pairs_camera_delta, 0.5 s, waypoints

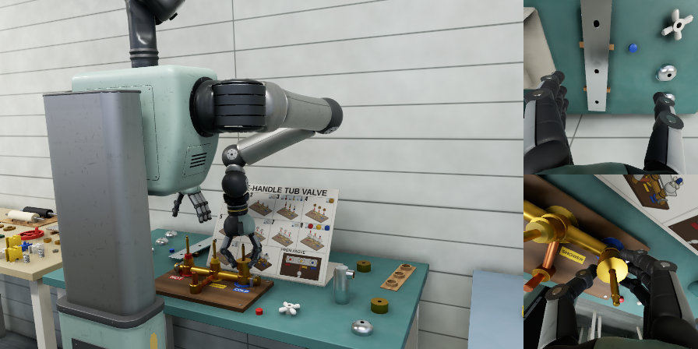R -55 256 1267, 9 98 17, 99 -11 12, 38, tips 0 -27 145, 23 21 145, 0 29 147, -23 18 145. L -271 153 1618, 4 98 18, -85 -6 52, 126, tips 0 76 145, 23 -73 146, 0 -74 147, -23 -75 147. Base. Camera 545, -4 -99 -17

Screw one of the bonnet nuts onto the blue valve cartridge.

R: position x=+0 y=+0 z=+3 rotation rx=+1.8 ry=+59.0 rz=+9.4 grip=-15 thumb thumb_x=+0 thumb_y=+12 thumb_z=-3 index index_x=+0 index_y=-3 index_z=+0 middle middle_x=+0 middle_y=-15 middle_z=-3 ring ring_x=+0 ring_y=+0 ring_z=+0 | L: position x=+0 y=+0 z=+0 rotation rx=+0.0 ry=+0.0 rz=+0.1 thumb thumb_x=+0 thumb_y=-1 thumb_z=+1 index index_x=+0 index_y=+0 index_z=+0 middle middle_x=+0 middle_y=+0 middle_z=+1 ring ring_x=+0 ring_y=+0 ring_z=+0 | base forward=+0 left=+0 turn_left=+0.0
